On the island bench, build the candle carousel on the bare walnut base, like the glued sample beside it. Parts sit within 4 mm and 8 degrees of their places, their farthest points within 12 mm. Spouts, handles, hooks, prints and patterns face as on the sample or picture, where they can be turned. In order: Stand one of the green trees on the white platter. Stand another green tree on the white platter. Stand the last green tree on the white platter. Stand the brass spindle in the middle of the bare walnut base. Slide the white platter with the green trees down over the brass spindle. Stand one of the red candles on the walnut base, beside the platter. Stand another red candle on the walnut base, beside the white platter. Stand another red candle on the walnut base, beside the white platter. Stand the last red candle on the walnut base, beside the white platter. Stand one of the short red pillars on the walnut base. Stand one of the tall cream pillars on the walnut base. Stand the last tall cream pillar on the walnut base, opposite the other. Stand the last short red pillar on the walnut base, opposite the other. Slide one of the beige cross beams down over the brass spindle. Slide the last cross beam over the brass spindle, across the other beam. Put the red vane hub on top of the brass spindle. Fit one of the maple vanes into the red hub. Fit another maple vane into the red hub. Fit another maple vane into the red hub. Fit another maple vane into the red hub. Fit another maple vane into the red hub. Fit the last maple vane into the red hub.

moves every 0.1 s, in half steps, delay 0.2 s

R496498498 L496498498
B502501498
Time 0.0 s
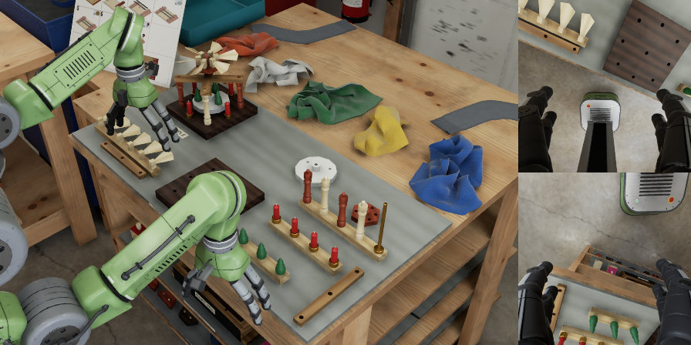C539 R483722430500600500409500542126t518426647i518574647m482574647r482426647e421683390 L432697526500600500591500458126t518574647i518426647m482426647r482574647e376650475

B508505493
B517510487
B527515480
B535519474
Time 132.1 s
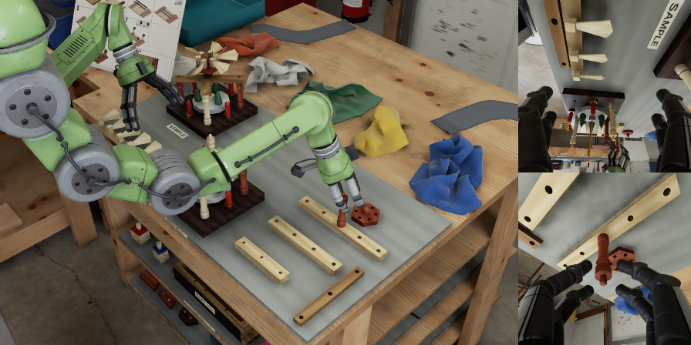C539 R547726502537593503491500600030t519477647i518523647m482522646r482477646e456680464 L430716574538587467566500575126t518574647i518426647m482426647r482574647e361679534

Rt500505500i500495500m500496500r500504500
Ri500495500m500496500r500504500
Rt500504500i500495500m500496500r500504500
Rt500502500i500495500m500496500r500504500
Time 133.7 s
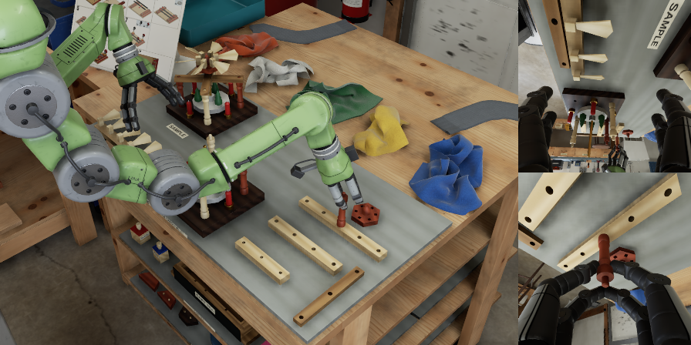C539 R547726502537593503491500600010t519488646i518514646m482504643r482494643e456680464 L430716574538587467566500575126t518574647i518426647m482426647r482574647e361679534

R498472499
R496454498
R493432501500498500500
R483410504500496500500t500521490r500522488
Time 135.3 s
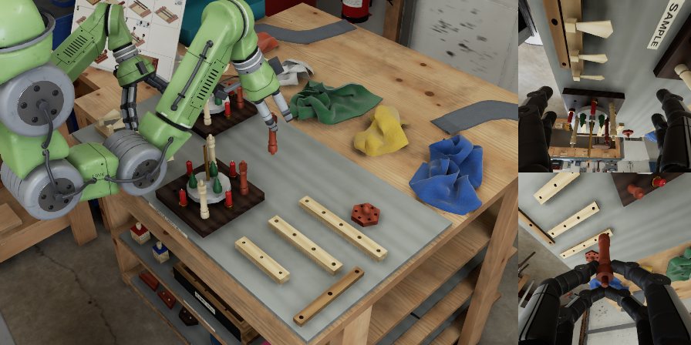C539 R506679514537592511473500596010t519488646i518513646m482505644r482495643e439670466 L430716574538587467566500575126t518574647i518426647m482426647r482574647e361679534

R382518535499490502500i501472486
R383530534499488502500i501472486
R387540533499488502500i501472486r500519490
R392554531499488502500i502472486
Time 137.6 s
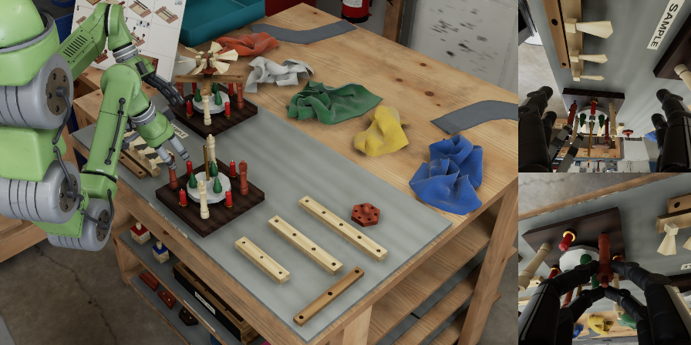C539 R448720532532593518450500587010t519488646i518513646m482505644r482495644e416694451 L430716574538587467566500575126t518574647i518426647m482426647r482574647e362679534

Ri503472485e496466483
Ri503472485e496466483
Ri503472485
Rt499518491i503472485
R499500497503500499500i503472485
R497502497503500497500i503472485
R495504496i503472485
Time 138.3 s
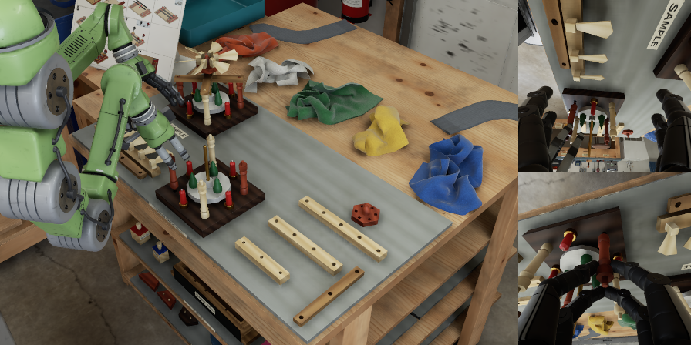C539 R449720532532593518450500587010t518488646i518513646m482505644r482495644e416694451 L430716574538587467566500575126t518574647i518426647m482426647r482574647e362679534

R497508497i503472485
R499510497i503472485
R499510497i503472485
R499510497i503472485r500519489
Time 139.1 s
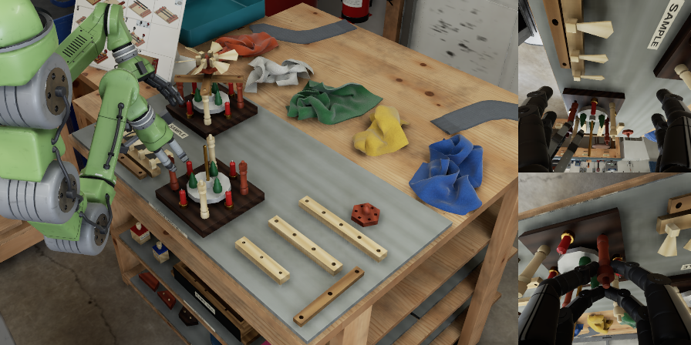C539 R448722532534592520450499587010t517488646i518514646m482505644r482495644e415694449 L430716574538587467566500575126t518574647i518426647m482426647r482574647e362679534

R501528494
R502532495t501520490i500468484m500478486r500522487
R502534495t501521490i500465482m500475485r500524485
R503500499500500500500t501522489i500462479m500473482r500527483
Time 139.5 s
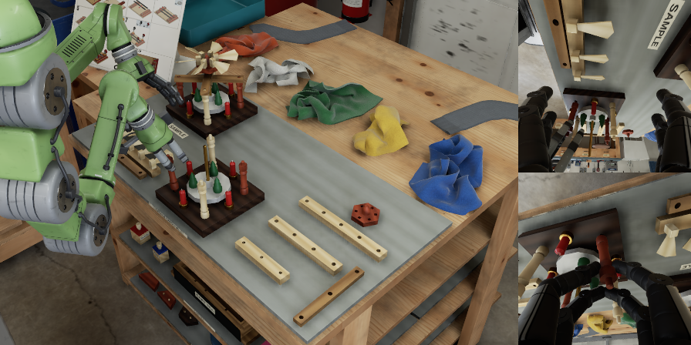C539 R448722532533592521450498587010t518490644i518516646m482505643r482495643e415695449 L430716574538587467566500575126t518574647i518426647m482426647r482574647e362679534

Ri500461479
Rt501522488
Rt501524487
hold
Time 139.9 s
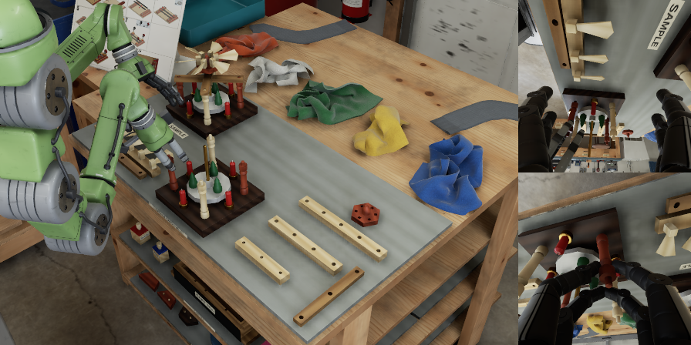C539 R448722533533592521450498587009t518490645i518515646m482505643r482495643e415695450 L430717574538587467566500575126t518574647i518426647m482426647r482574647e362679534

hold
Rt500522488i500464480m500474483r500525484
R498502495504500500500t500521489i500465481m500475484r500524485
R500502491508500501500i500466482m500476485r500524486
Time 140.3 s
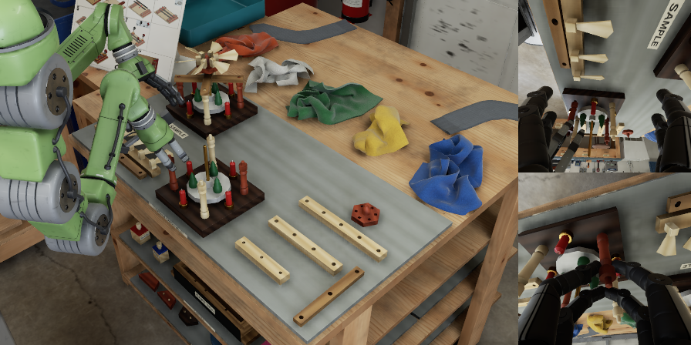C539 R448722532533592521450498587009t518490645i518515646m482505643r482495643e415695449 L430716574538587467566500575126t518574647i518426647m482426647r482574647e362679534

R501502487511500500500
R501504487511500500500t500520490i501467483m500477486r500523487
R500506491i501467483r500522487
R500510496t500519490i501468483
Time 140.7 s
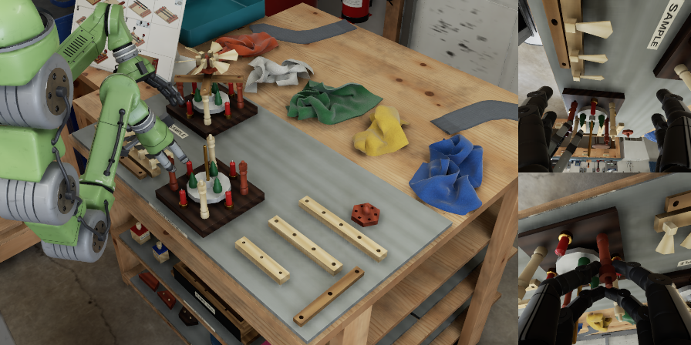C539 R448722531533591526450493586009t518490645i518515646m482505643r482495643e415695446 L430716574538587467566500575126t518574647i518426647m482426647r482574647e362679534

R499514497i501468484m500478487
R499518497i501468484
R499520497
R500522496
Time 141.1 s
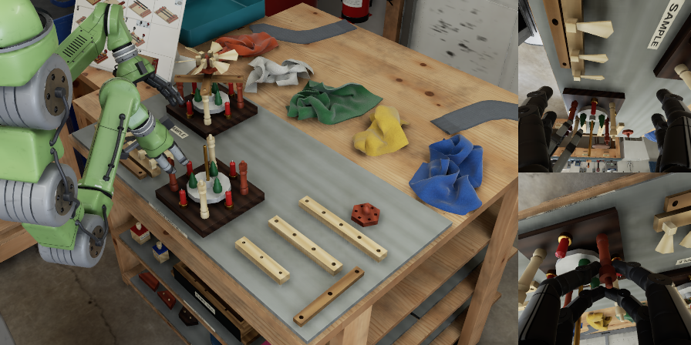C539 R448723531533590528450491586010t517490645i518515646m482505643r482495643e414696444 L430716574538587467566500575126t518574647i518426647m482426647r482574647e362679534

R500524496
R500524496
R500524496i501467483m500477486
R500528496
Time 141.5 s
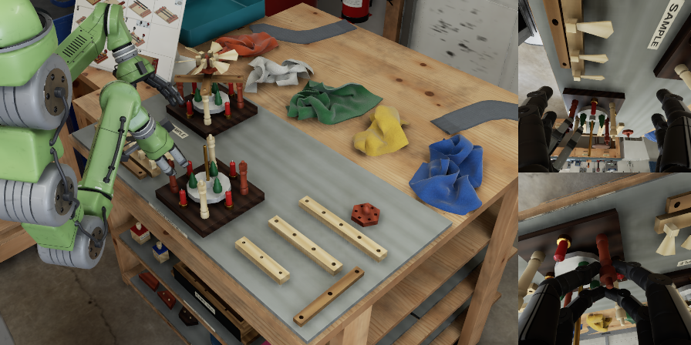C539 R448724531533590528450491586010t517490645i518516646m482505643r482495643e414696443 L430716574538587467566500575126t518574647i518426647m482426647r482574647e362679534

R500532496
R500534496i500466482r500523486
R500538496t502520490i500465481m500475485r500524485
R500542496t502521489i500463480m500474483r500525484
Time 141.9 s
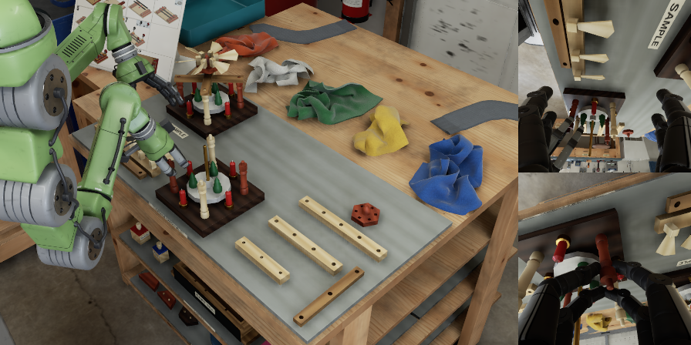C539 R448724531533590529450490586010t517490644i518516646m482505643r482495643e414696443 L430716573538587467566500575126t518574647i518426647m482426647r482574647e362679534

R502502501500500500500t502523489i500462479m500473482r500527483
Rr500527482
Rt501523488i500462478
hold
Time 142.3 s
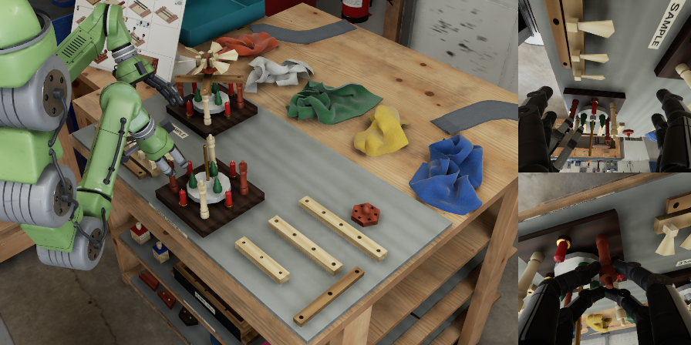C539 R448724531532590529450490586009t518490645i518515646m482505643r482495643e414696443 L430716573538587467566500575126t518574647i518426647m482426647r482574647e362679534

R498506499
hold
R498506499t500521489i500465481m500475484r500525485
Rt500510496i500483493m500488494r500512494
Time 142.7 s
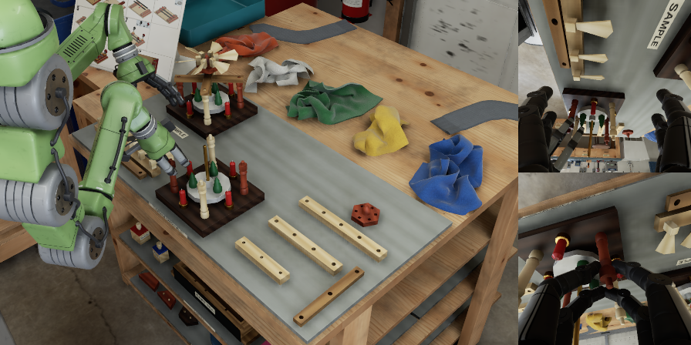C539 R449724531533590529450490586009t518490645i518515646m482505643r482495643e414696443 L430716574538587467566500575126t518574647i518426647m482426647r482574647e362679534

R497504497t500499500i500500501m500500501r500500501
Ri500501500m500501500r500499500
Rt500498500i500501500m500501500r500499500
R499500497t500498500i500501499m500501499r500499499
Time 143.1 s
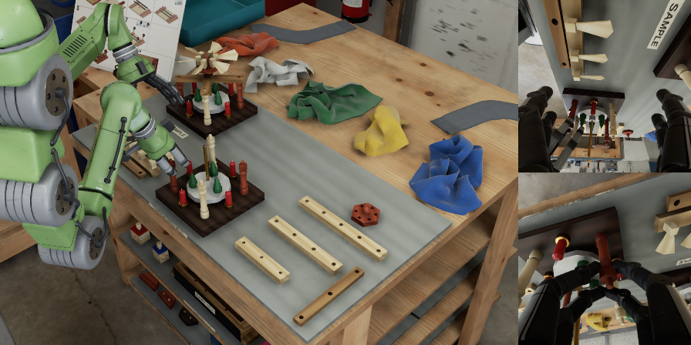C539 R448724531533590529450490586012t518488645i518517647m482506645r482494644e414696443 L430716574538587467566500575126t518574647i518426647m482426647r482574647e362679534

R499494497t500497500i500503499m500503499r500497499
R499476497t501489500i500509499m500514501r500487501
R499454497t501489501i500509500m500515502r500486502
R507440490t501492501m500513502r500487502
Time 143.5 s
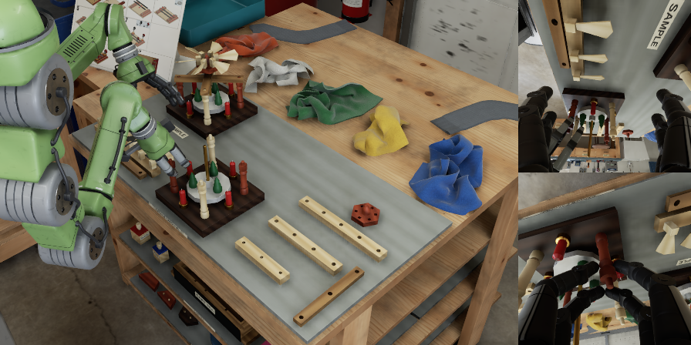C539 R448724531533590529450490586018t518485645i518520646m482508644r482491644e414696443 L430716574538587467566500575126t518574647i518426647m482426647r482574647e362679534

R518438479499498502500i500501501m500507502r500492502
R542446459496498505500i500498500m500504501
R567456438493496506500
R584468423493494506500
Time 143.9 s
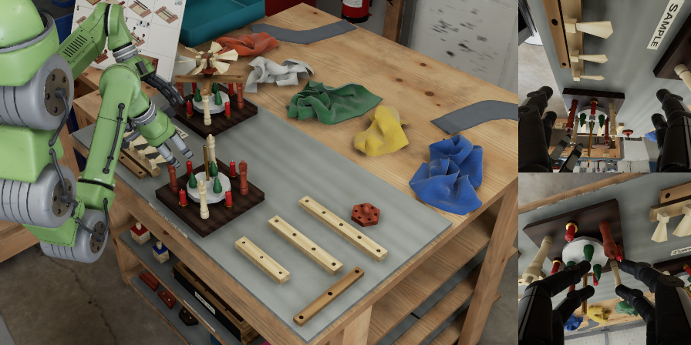C539 R451712528532590529449490586035t519476646i518527647m482523646r482477646e415694445 L430716574538587467566500575126t518574647i518426647m482426647r482574647e362679534

R590480415492494508500i500499500
R591488411490494509500
R593494412490494509500
R592500414490494507500
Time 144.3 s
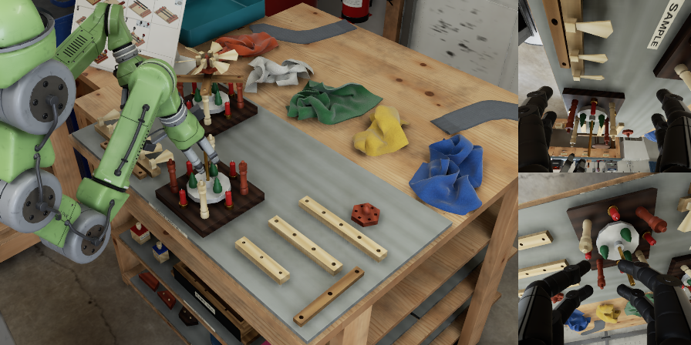C539 R468706513525593526446491584033t519475646i518525646m482524647r482476647e416692444 L430716574538587467566500575126t518574647i518426647m482426647r482574647e362679534

R592504414489494506500
R592508414489494506500
R593512412488494508500
R592518414490494509500
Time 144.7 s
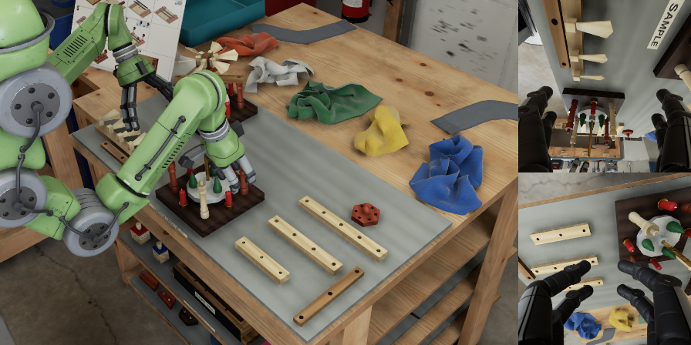C539 R490706493518596520442494581033t519475646i518525646m482524647r482476647e423687447 L430716574538587467566500575126t518574647i518426647m482426647r482574647e362679534

R592522414490494507500
R590528415489492506500
R587534416489492506500
R586544418489494506500
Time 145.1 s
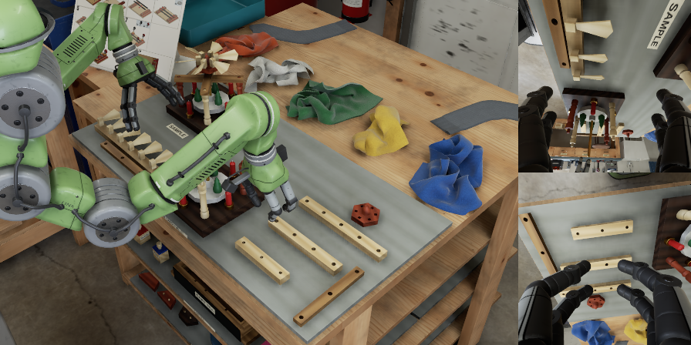C539 R506710478511598515439495579033t519475646i518524646m482524647r482476647e432683448 L430716574538587467566500575126t518574647i518426647m482426647r482574647e362679534

R582554423489494506500
R574568430489494506500
R563578440489492506500
R545582457489494504500
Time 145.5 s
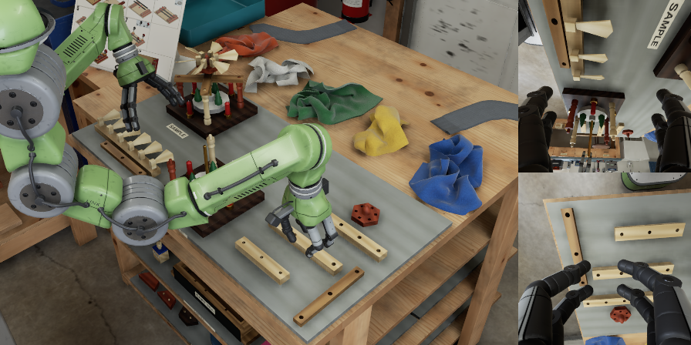C539 R526722460504600508435497576033t519475646i518524646m482524647r482476647e450681446 L430716574538587467566500575126t518574647i518426647m482426647r482574647e361679534

R530580472490494502500
R515570485493496501500
R505558493494498499500
R500538500
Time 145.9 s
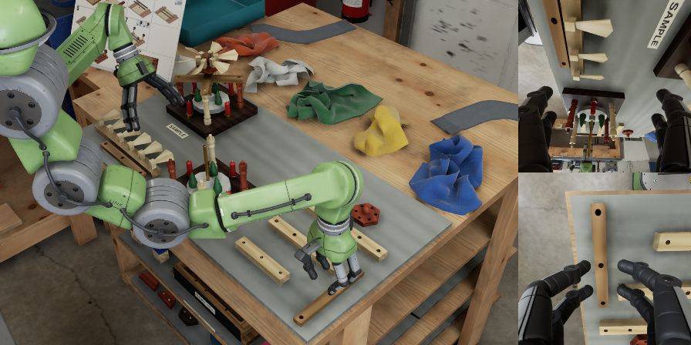C539 R533738453500600502431498573033t519475646i518524646m482524647r482476647e457682445 L431716574538587467566500575126t518574647i518426647m482426647r482574647e361679534

R497516501
hold
R497498501500500500500
R497498501
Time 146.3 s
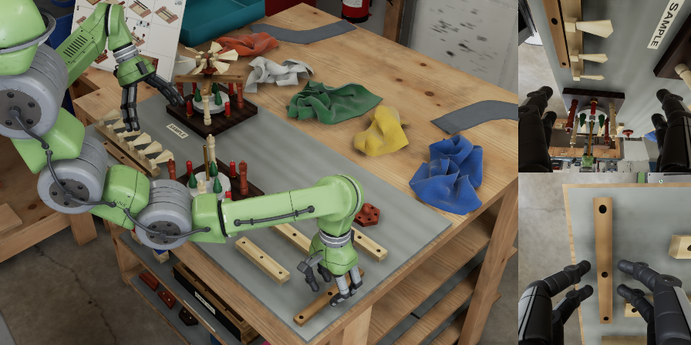C539 R534743453500600500431500573033t519475646i518524646m482524647r482476647e456683445 L430716574538587467566500575126t518574647i518426647m482426647r482574647e361679534

Re502510501 Le503510503
R498504499
R500510500
R500510500
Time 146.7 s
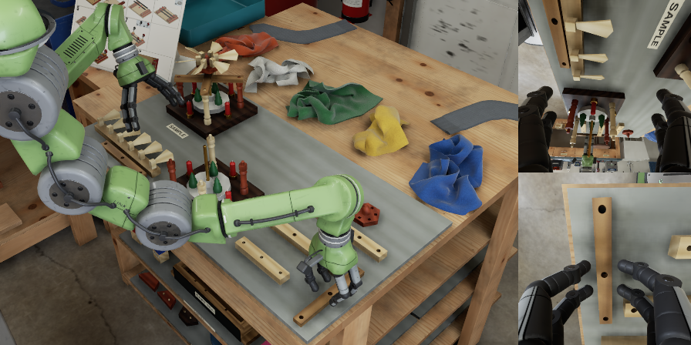C539 R533744453500600500431500573033t519475646i518524646m482524647r482476647e457684445 L430717574538587467566500575126t518574647i518426647m482426647r482574647e362681534

R497512501
R497508501
R497508501
hold
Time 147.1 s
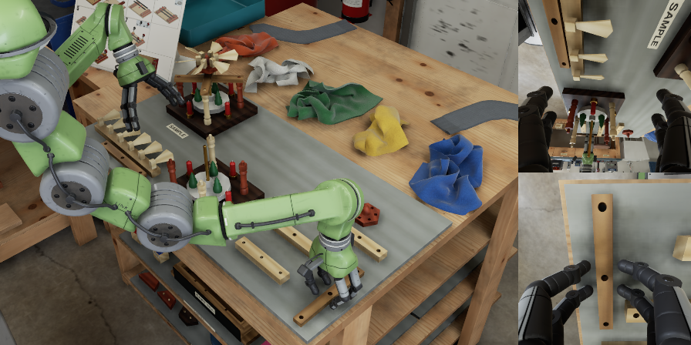C539 R534746453500600500431500573033t519475646i518524646m482524647r482476647e457684445 L430716574538587467566500575126t518574647i518426647m482426647r482574647e362680534

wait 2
Rr500499500
Rt500503500i500496500m500496500r500504500
Rt500508500i500491500m500491500r500509500
Rt500511500i500489500m500489500r500511500
Rt500504499i500493498m500493498r500508498
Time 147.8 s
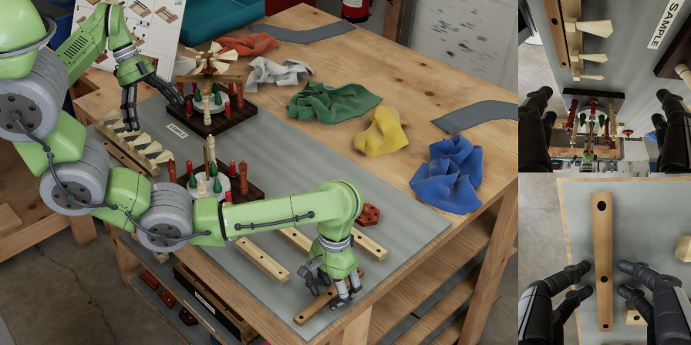C539 R534747453500600500431500573032t519476646i518524646m482524646r482476647e457685445 L430716574538587467566500575126t518574647i518426647m482426647r482574647e362680534

Rt500512495i500481492m500481492r500520492
Rt500521489i500469483m500469483r500531483
R498498499t500525488i500466481m500465480r500536480
R496494498500498500500
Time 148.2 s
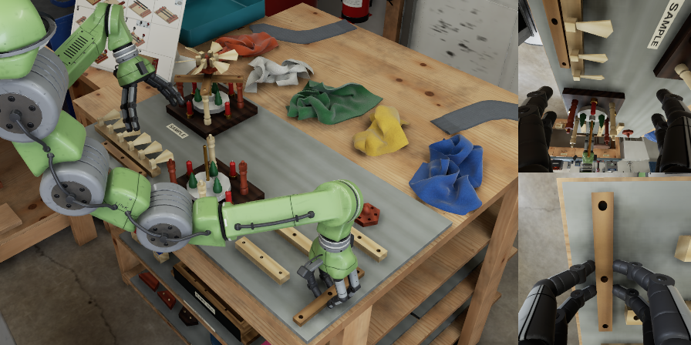C539 R534747453500600500431500573017t519483646i518516646m482516646r482483646e457685445 L430716574538587467566500575126t518574647i518426647m482426647r482574647e362680534

R496488498
R498480499i500466481r500534481
R497470503500502500500
R489452510500504500500
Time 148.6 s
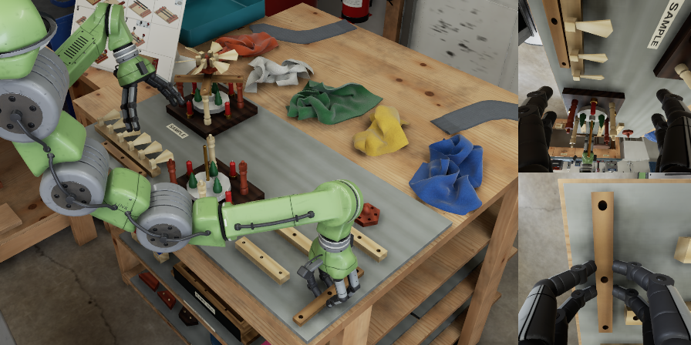C539 R534746453500600500431500572015t519484645i518516645m482515645r482484646e457684445 L430716574538587467566500575126t518574647i518426647m482426647r482574647e362680534

R476438524500508500500
R456430546500516500500
R439430565500522500500
R428434580499524502500
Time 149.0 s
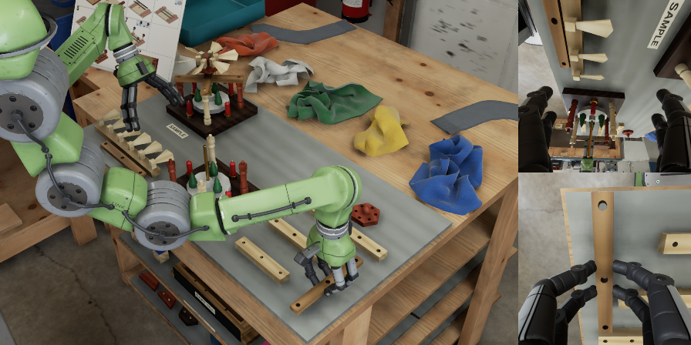C539 R531736456500600500434500575015t519484645i518516645m482515645r482484646e453684447 L431716574537587467566500575126t518574647i518426647m482426647r482574647e362680534

R423438586499526502500
R422444588501528503500
R420450587501528503500
R419454589501526503500
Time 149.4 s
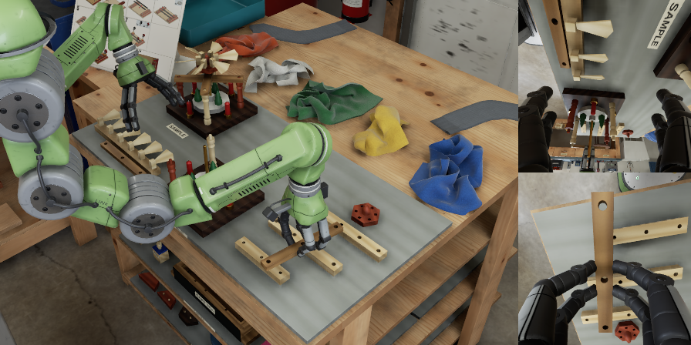C539 R518724470501600499446501584015t519484645i518516645m482515645r482484646e446683450 L430716574538587467566500575126t518574647i518426647m482426647r482574647e362680534

R418456591502526501500
R418458591502528501500
R417460590499528502500
R417460590501528503500
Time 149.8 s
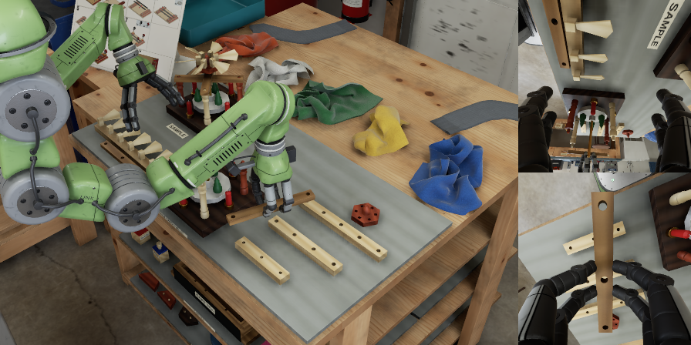C539 R502714489501600500463500593015t519484645i518516645m482515645r482484646e438680454 L430716574538587467566500575126t518574647i518426647m482426647r482574647e362680534

R417462590501526503500
R418466591501526503500
R423470586502526501500
R429474578502526501500e488468527 Le502502501
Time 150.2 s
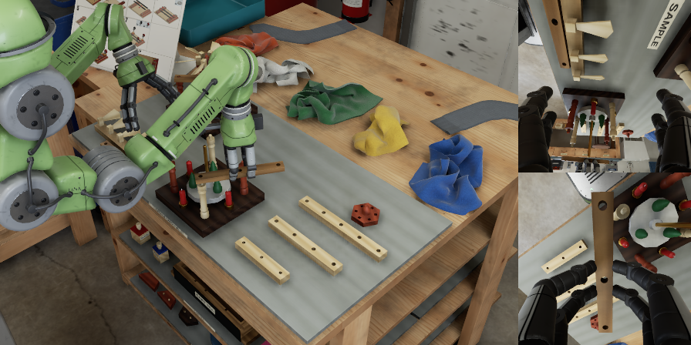C539 R485706507501600500482501598015t519484645i518516645m482515645r482484646e432672458 L430716574538587467566500575126t518574647i518426647m482426647r482574647e362680534

R438482567502524501500e491474526 Le502504501
R451492553502516501500e494486524
R464504537502510501500e496500518
R481512518e500506509
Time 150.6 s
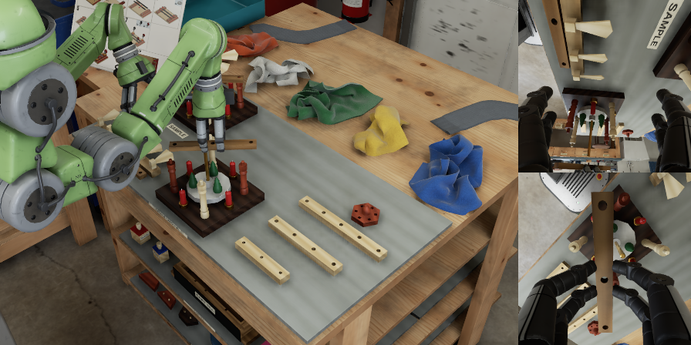C539 R469701525500600499502501600015t519484645i518516645m482515645r482484646e429665465 L430716574538587467566500575126t518574647i518426647m482426647r482574647e362681534

R492514503e501508503
R499508497e503506499
hold
hold
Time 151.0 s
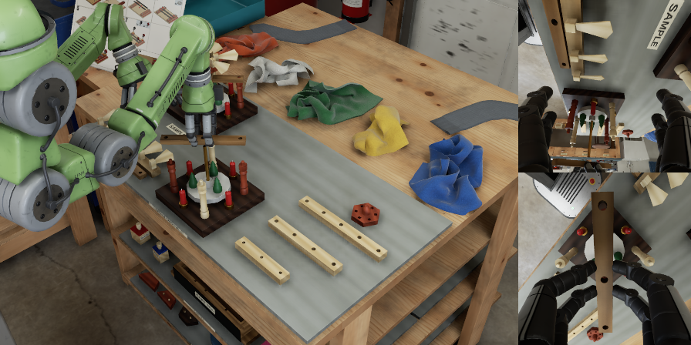C539 R466703529500600500504500600015t519484645i518516645m482515645r482484646e429666466 L430716574538587467566500575126t518574647i518426647m482426647r482574647e362681534

Re502502501 Le500492500
hold
hold
R499500497
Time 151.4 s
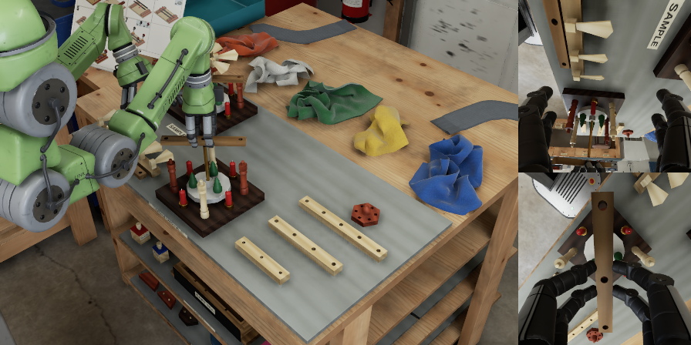C539 R466704529500600500504500600015t519484645i518516645m482515645r482484646e429666466 L430716574538587467566500575126t518574647i518426647m482426647r482574647e362680534

R501502498497500501500
R501504498
R501506498
R499508497
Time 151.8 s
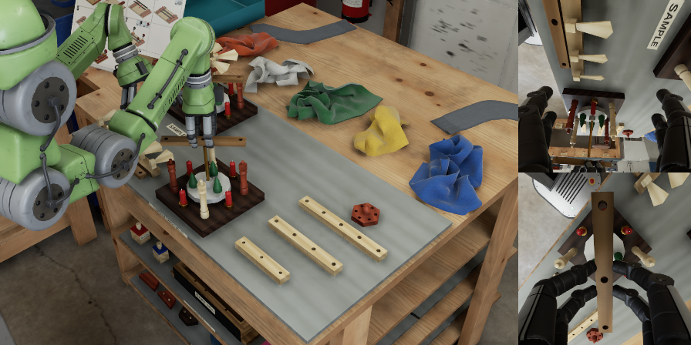C539 R466704529500600499504501600015t519484645i518516645m482515645r482484646e429666466 L430716574538587467566500575126t518574647i518426647m482426647r482574647e362680534

R499508497
R499508497
R499510497
R498510499
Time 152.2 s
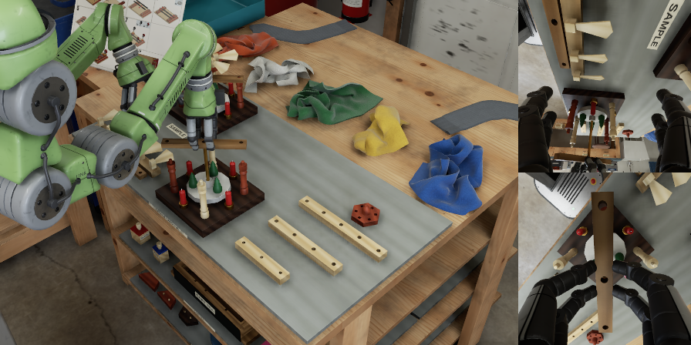C539 R466706529500600499504501600015t519484645i518516645m482515645r482484646e429667466 L430716574538587467566500575126t518574647i518426647m482426647r482574647e362680534

R500508500
R500508500
R499510497
R499510497
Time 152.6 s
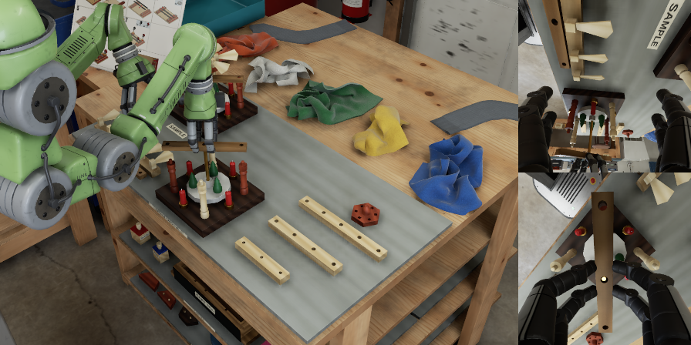C539 R466708529500600499504501600015t519484645i518516645m482515645r482484646e429669467 L430716574538587467566500575126t518574647i518426647m482426647r482574647e362680534

R499510497
R499508497
R499508497
R499510497
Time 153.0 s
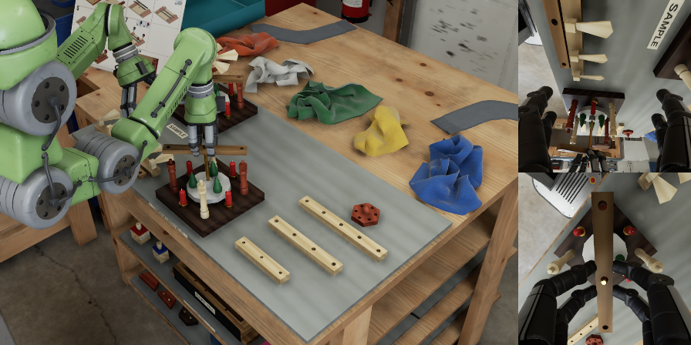C539 R466710529499600499504501600015t519484645i518516645m482515645r482484646e429670466 L430716574538587467566500575126t518574647i518426647m482426647r482574647e362680534

R498510499
R500508500
R501508498
R499508497
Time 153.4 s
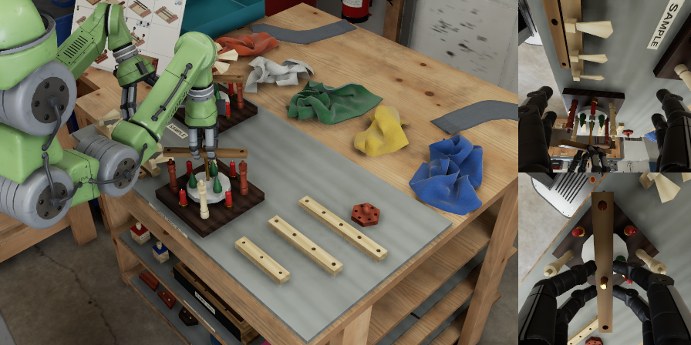C539 R466712529499600499504501600015t519484645i518516645m482515645r482484646e429672466 L430716574538587467566500575126t518574647i518426647m482426647r482574647e362680534

R499510497
R498510499t500524487i500467482
hold
hold
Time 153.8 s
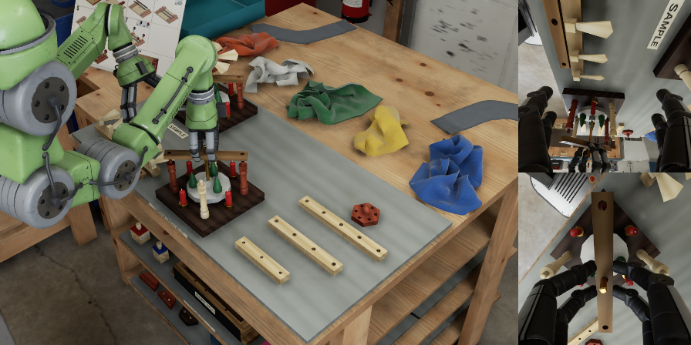C539 R466715529500600499504501600015t519484645i518516645m482515645r482484646e429673466 L430716574538587467566500575126t518574647i518426647m482426647r482574647e362680534

hold
hold
R499502497
R499504497
R499506497501500498500
